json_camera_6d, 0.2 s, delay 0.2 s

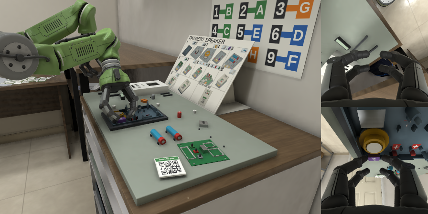R -117 28 663, 25 95 -19, 90 -15 42, 31, tips 18 -23 146, 18 24 147, -18 20 147, -18 -20 147. L -269 -130 924, 5 85 53, -95 -13 29, 20, tips 18 18 131, 18 -18 131, -18 -18 130, -18 18 131. Base. Camera 1184, 1 -93 -36
{"right": {"position": [-0.117, 0.028, 0.663], "rotation": [-0.368, 0.270, 0.890, 0.896, -0.152, 0.417], "gripper": 0.031, "thumb": [0.018, -0.023, 0.146], "index": [0.018, 0.024, 0.147], "middle": [-0.018, 0.020, 0.147], "ring": [-0.018, -0.020, 0.147]}, "left": {"position": [-0.269, -0.130, 0.924], "rotation": [-0.311, 0.518, -0.797, -0.949, -0.125, 0.289], "gripper": 0.020, "thumb": [0.018, 0.018, 0.131], "index": [0.018, -0.018, 0.131], "middle": [-0.018, -0.018, 0.130], "ring": [-0.018, 0.018, 0.131]}, "base": [0.000, 0.000, 0.000]}

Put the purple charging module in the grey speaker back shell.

{"right": {"position": [-0.117, 0.015, 0.657], "rotation": [-0.368, 0.271, 0.889, 0.896, -0.151, 0.417], "gripper": 0.031, "thumb": [0.018, -0.024, 0.146], "index": [0.018, 0.020, 0.147], "middle": [-0.018, 0.019, 0.147], "ring": [-0.018, -0.019, 0.147]}, "left": {"position": [-0.269, -0.130, 0.924], "rotation": [-0.311, 0.518, -0.797, -0.949, -0.125, 0.290], "gripper": 0.020, "thumb": [0.018, 0.018, 0.131], "index": [0.018, -0.019, 0.130], "middle": [-0.018, -0.018, 0.130], "ring": [-0.018, 0.018, 0.130]}, "base": [0.000, 0.000, 0.000]}
